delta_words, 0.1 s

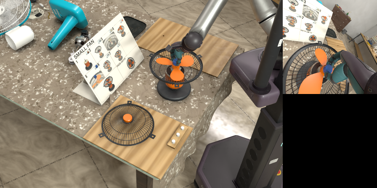R 164 1188 1312, -1 100 -1, -34 0 94, 23, tips 15 27 124, 23 64 125, 6 65 125, -10 42 56, -22 42 51. Base. Camera 1391, 0 74 68, 100 1 0

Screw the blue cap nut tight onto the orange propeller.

R left 1 up 1 cw 31 tipright 1 close 15t503523493i499491497m500490496r500500500l500500500
